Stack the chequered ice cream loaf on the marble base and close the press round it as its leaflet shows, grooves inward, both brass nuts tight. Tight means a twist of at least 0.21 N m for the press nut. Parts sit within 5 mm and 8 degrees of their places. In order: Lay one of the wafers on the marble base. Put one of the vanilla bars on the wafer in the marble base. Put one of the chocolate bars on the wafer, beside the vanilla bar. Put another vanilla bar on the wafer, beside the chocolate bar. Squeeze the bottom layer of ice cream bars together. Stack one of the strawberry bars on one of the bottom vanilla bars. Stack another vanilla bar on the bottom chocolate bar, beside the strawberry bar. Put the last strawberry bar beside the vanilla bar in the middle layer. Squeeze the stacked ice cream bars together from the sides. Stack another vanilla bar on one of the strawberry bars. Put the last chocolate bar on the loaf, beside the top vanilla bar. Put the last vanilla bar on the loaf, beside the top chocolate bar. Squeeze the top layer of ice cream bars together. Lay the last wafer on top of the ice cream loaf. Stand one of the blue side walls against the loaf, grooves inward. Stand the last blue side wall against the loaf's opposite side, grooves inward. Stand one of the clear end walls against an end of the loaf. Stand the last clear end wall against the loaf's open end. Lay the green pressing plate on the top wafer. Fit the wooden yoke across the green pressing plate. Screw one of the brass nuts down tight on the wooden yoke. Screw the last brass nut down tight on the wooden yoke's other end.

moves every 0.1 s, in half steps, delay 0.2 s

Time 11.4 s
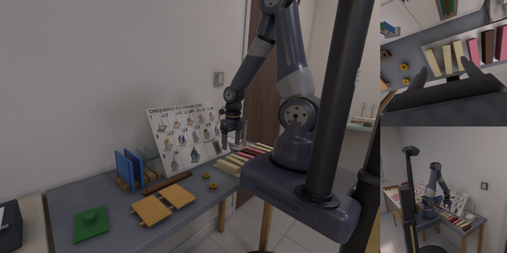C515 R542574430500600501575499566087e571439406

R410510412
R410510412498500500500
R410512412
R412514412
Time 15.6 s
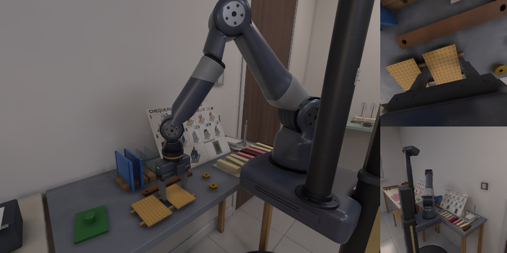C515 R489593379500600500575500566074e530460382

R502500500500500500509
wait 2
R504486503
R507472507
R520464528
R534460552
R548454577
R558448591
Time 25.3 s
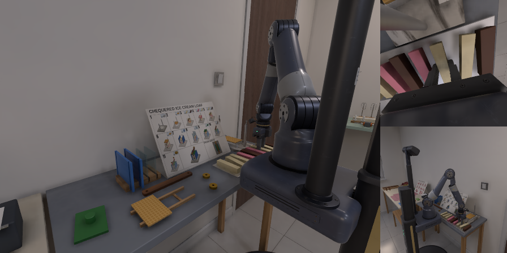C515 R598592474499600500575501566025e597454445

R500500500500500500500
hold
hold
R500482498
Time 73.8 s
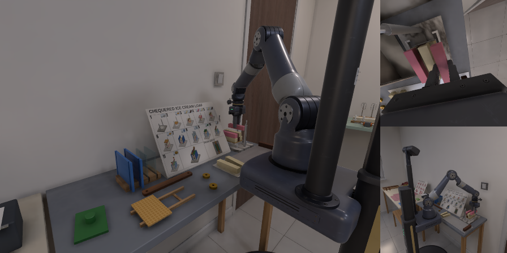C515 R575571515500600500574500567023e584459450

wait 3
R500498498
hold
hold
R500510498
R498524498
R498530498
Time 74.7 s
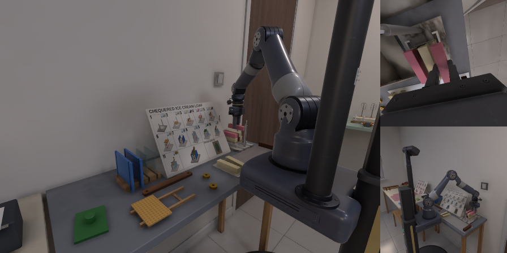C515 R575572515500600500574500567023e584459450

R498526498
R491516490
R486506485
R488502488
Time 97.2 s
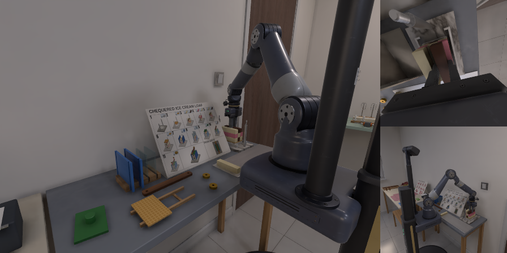C515 R568572509500600500574500567024e581457447

R500500498500500500510
R500500498500500500504
R500492498
R500478498
R500468498
R500464498
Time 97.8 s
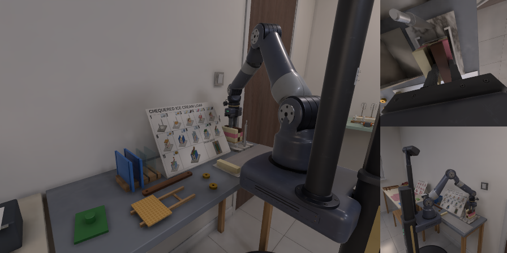C515 R568571508501600500574500567028e581456446

R497468483500500502500
R489480458
R482492428500500500509
R474500402
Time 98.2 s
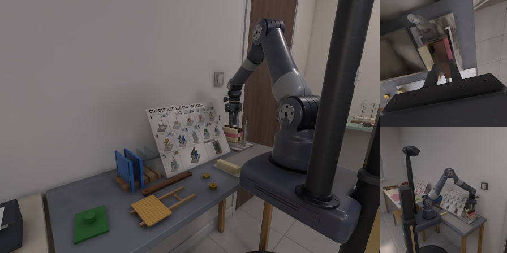C515 R566564504500600500574500567028e581452440

R471508387
R469516385
R469522385
R469528385
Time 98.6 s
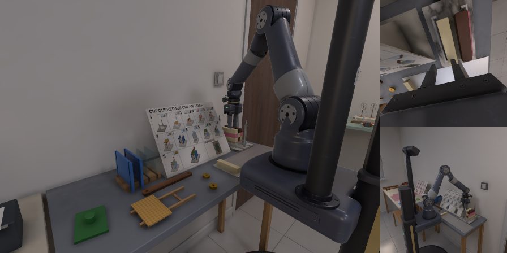C515 R561565484500600500574500567037e579445428

R471532385
R471534387
R472536392
R473536398
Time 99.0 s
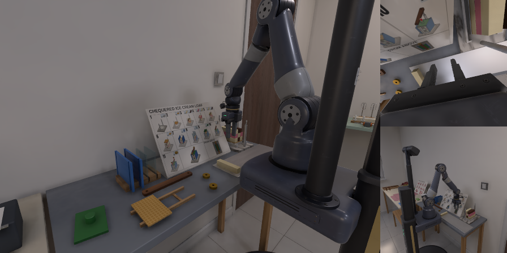C515 R554572459500600501574499567037e575442419

R475534408
R479530421
R482524436
R486520449
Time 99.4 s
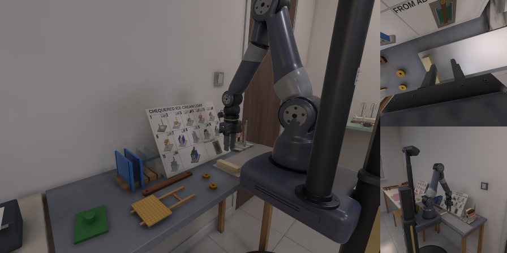C515 R547580436500600500574500567037e568442415

R490514464
R494508477
R496504487
hold
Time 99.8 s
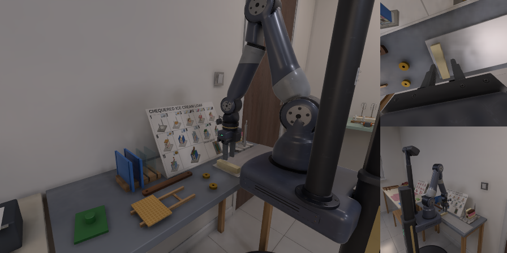C515 R545583428500600500574500567037e563443413

hold
hold
hold
hold
hold
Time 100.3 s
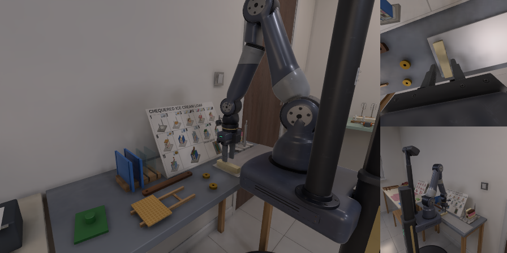C515 R544584427500600500574500567037e562444413

hold
R502500502
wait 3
R502512500500502500497
R502526498500502500496
R502532498
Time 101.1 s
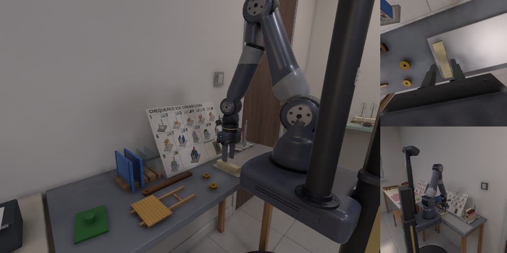C515 R545585427500600500575500567034e561444414

R502532500502500500497
R500524500
R500514500500500500497
R502506500
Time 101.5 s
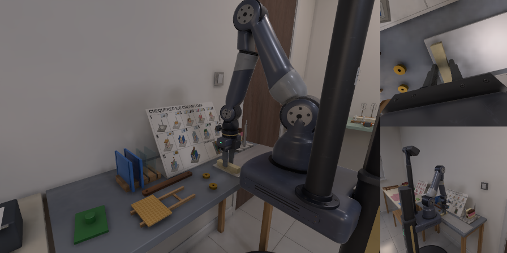C515 R545592427500600501575500566030e554449419

R502502500500500500497
hold
R500500500500500500497
hold
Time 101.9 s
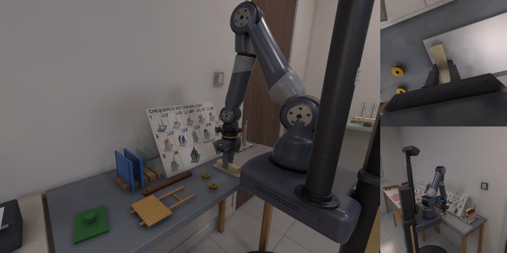C515 R545592427500600500575500566024e553450420

hold
R502500500500500500496
R502500500500500500508
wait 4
R502486500
R505470507
R512458526
R518450550
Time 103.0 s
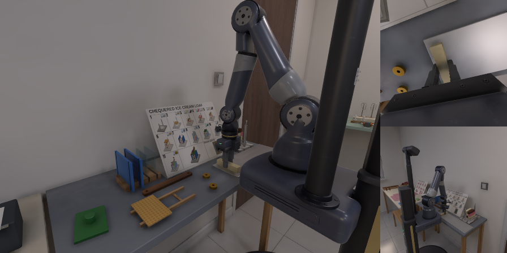C515 R545588428500600500575500566024e557448418

R524438573
R530428588
R533426593
R533426593
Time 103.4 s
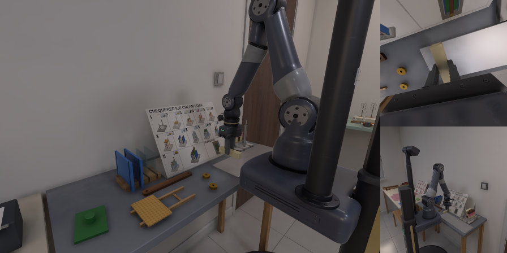C515 R551574445500600500575500566024e572441414

R534424595
R533426595500500500500
R534428599
R534432597
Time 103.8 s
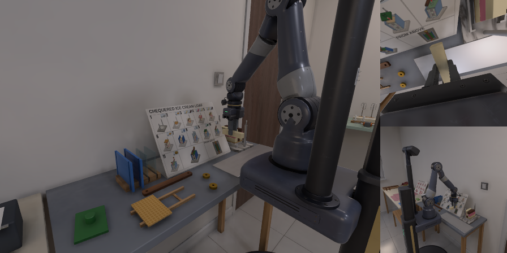C515 R557560463499600500575501566024e582438412

R534438599
R535446603
R537464604
R535484601
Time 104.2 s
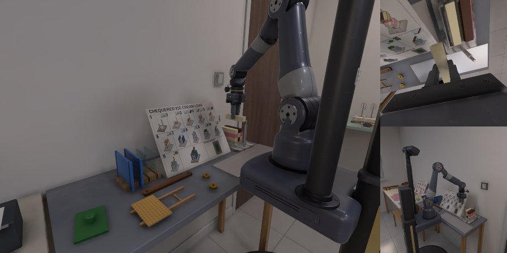C515 R565546485499600500575501566024e585440418

R533520595
R529552582
R521566565
R515566545
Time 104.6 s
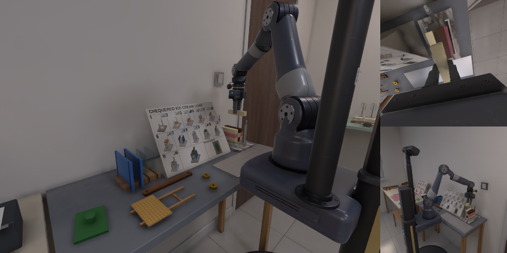C515 R572549505500600500575501566024e585447434

R511556530
R508546522
R504530513
R503518507
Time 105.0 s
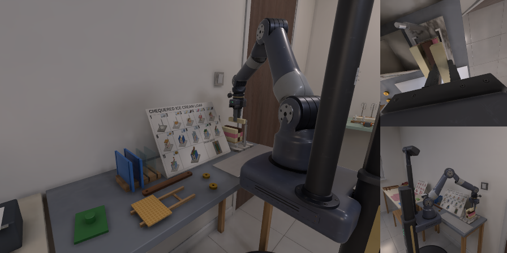C515 R575563514500600500575500566024e585455445

hold
hold
hold
hold
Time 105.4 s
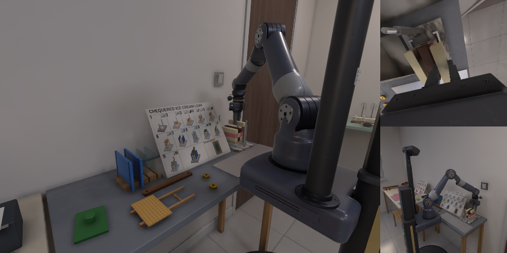C515 R575564515500600500575500566024e585456447

hold
R499498496
hold
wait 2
R500512500
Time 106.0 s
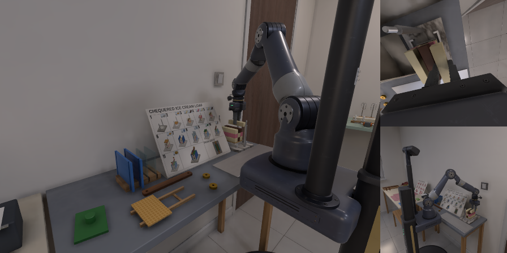C515 R575564514500600500575500566024e585456446

R498524502500498500500
R498530500
R498530498
R493518491
R486506485
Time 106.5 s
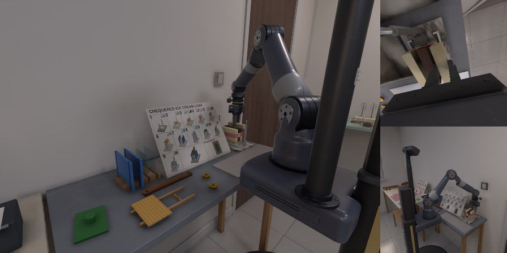C515 R574570515500600500574500567024e584459449

R486502485
R491504490
hold
hold
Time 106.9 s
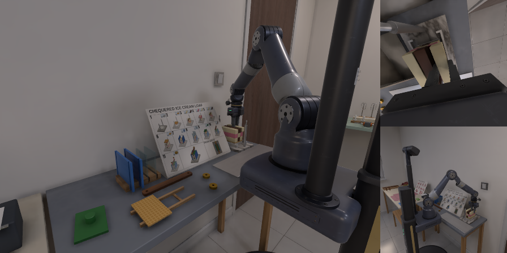C515 R572572512500600500574500567024e583458449

hold
R500500498500500500510
R500500498500500500504
R500492498
R500480498
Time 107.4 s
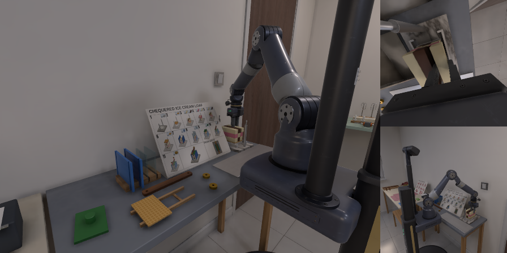C515 R571572512500600500574500567031e583458449

R500474498
R498476498
R490482488
R478490476
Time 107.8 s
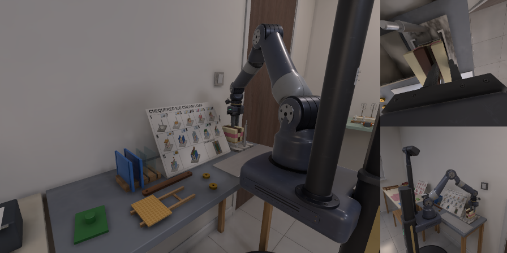C515 R571568512500600500574500567028e583456446

R474496473500500500540
R479500478500500500540
R488500488500500500540
R497498493500500500540
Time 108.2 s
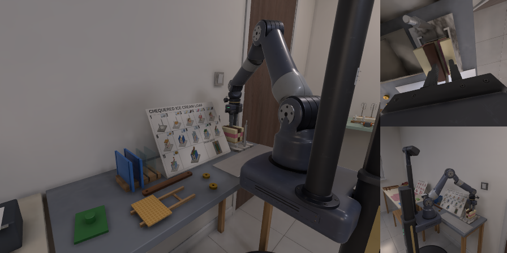C515 R566567507500600500574500567040e581454443

R500498498500500500540
R502498498500500500538
hold
hold
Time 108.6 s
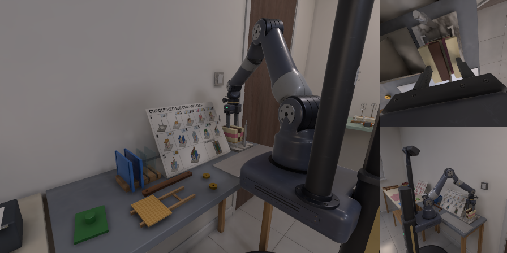C515 R566567507500600500574500567071e580454443

hold
hold
R500506500
R500518500
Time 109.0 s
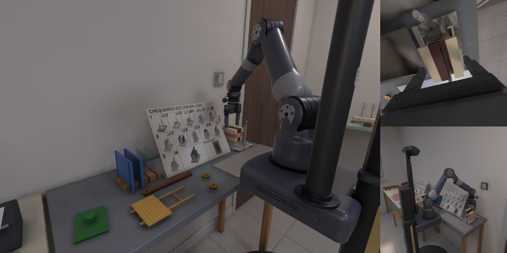C515 R566567507500600500574500567096e580454443

R500530498
R500544498
R500544498
R500530498
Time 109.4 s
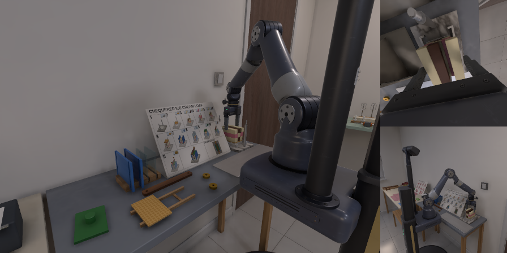C515 R566573507500600500574500567096e580457446

R500514498500500500497
R498504498
R498500498500500500497
hold
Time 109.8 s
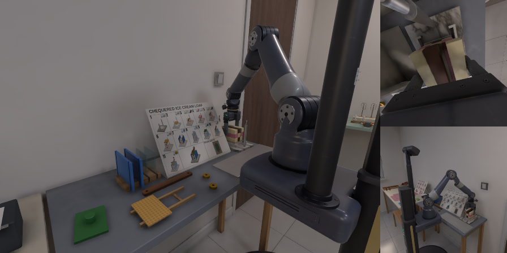C515 R566578507500600500574500567093e579459448

R500500498500500500497
hold
R500498498500500500497
R502498498
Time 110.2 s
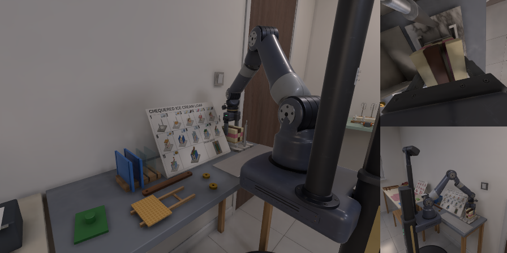C515 R565578506500600500574500567087e579459449

R502498498500500500497
hold
R500500498500500500497
hold
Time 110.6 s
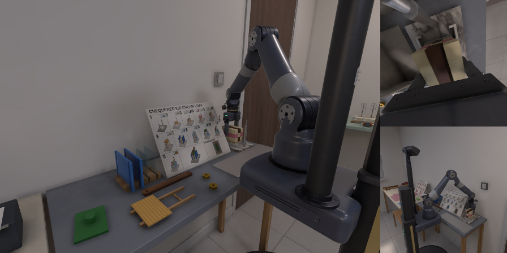C515 R565578506500600500574500567081e579459448

R500498498500500502497
hold
R502498500500500500497
hold
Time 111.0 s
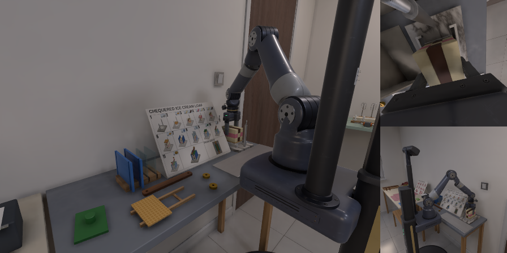C515 R565578506500600500574500567075e579459448

R500500498
R500500498500500500496
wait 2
R500500498500500500510
R500500498500500500509
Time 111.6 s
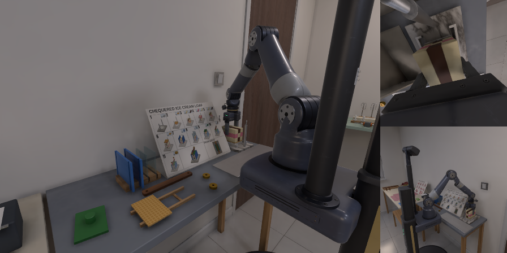C515 R565578506500600500574500567074e579459448

hold
hold
R502488500
R502472500
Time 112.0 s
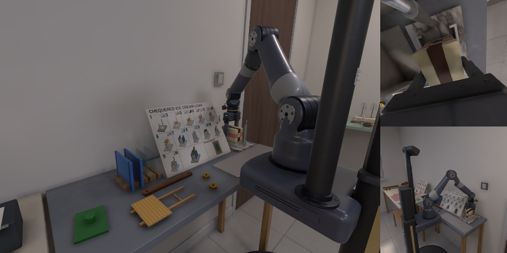C515 R565578506500600500574500567083e579459448

R500448498
R500420498
R491410484
R476420459
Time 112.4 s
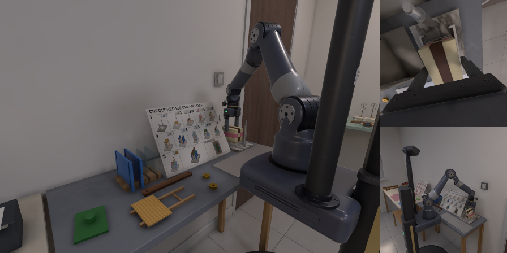C515 R565567506500600500574500567083e580454443

R462440439500500500505
R455464429
R457480432
R465490443
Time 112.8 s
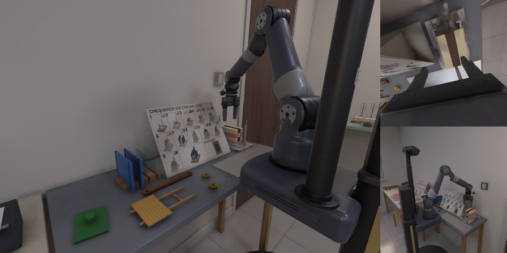C515 R558554495500600500574500567088e579445429

R473496457
R483500471
R484500473
R479500466
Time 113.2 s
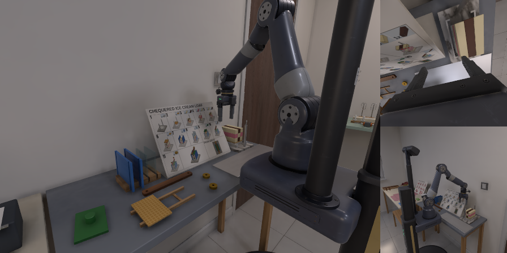C515 R551553484500600500574500567088e578443423

R467500446
R449502420
R438506402
R433512393
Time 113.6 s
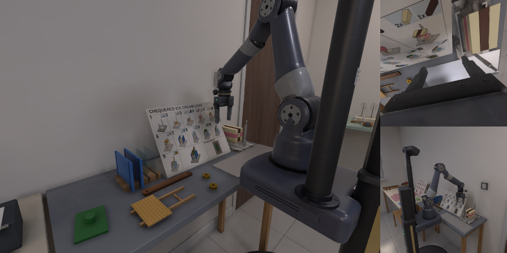C515 R543553473500600500574500567088e577441417

R431516393
R429518391
R431522393
R431526393
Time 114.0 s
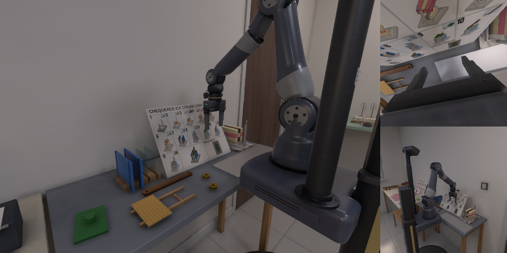C515 R528556450500600500574500567088e573439408

R431530393
R433534395
R432536397500500500500
R432536397
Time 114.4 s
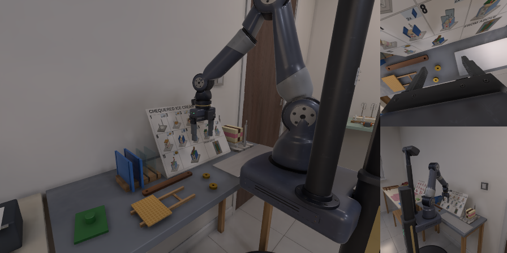C515 R511564423500600500574499567088e563441402

R432536397
R432536397
R430536397
R431536395
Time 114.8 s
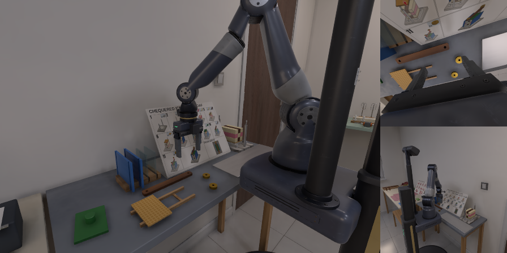C515 R496572401501600501574499567088e550446395

R432536397
R434536399
R439532408
R447528420
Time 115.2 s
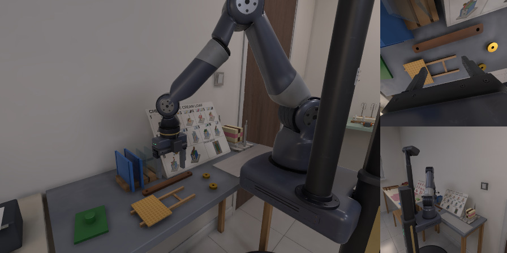C515 R483579381501600501574499567088e536455384

R457524434
R464518447
R476512463
R484508477
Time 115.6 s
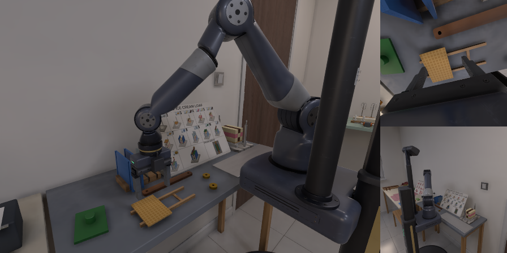C515 R472585365500600500574499567088e529462376

R492504488
hold
hold
hold
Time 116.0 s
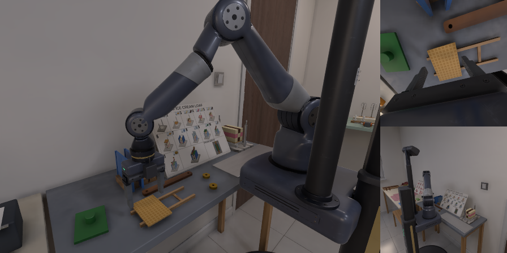C515 R471585362500600500574500567088e527465374

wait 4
R504498503
hold
hold
hold
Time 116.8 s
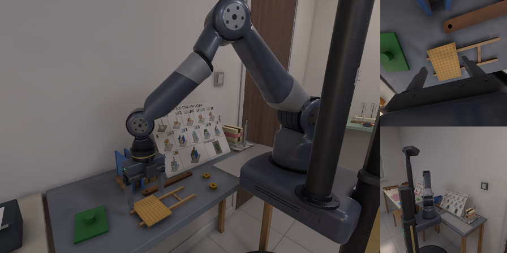C515 R471585363500600500574500567088e527464374

R504512501500502500497
R506524501
R506532503
R506530503
R504524501
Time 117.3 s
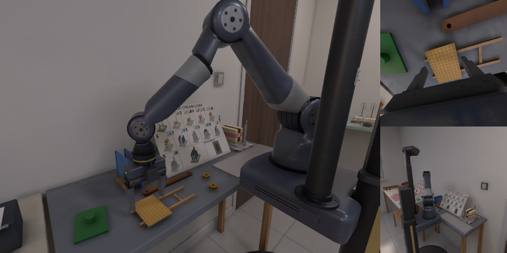C515 R472590363500600500575500566085e525467374

R502514500500500502497
R500506500500500502496
hold
R502498500500500500497
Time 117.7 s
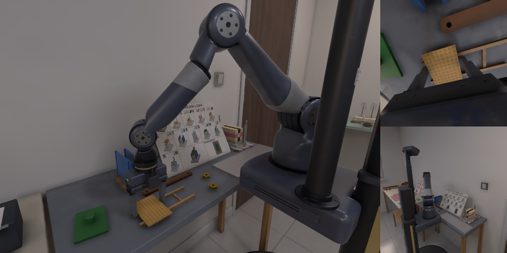C515 R472594363500600500575500566081e524469373

hold
R502498500500500500497
hold
R502498500500500500497
